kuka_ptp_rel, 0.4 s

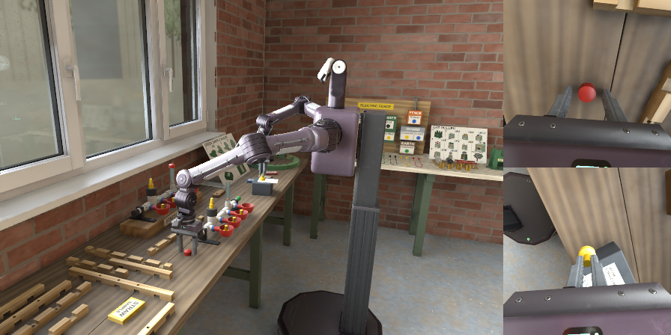R joints 109 50 -118 114 -74 6 -103, 436 -222 149, 0 0 -100, 96 -28 0, 11. L joints 89 50 -125 58 -59 17 12, 536 470 19, -1 0 -100, 100 -2 -1, 50. Torso joints 733. Base. Camera -55 1563 692, 29 -92 -27, -95 -30 2

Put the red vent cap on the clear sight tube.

R: PTP_REL {A1 0.00, A2 -0.05, A3 0.01, A4 -0.04, A5 -0.01, A6 0.03, A7 0.01}
R: GRIP(0.0)
L: PTP_REL {A1 -0.76, A2 -0.20, A3 0.07, A4 -0.39, A5 0.69, A6 -0.15, A7 0.06}
L: GRIP(9.6)
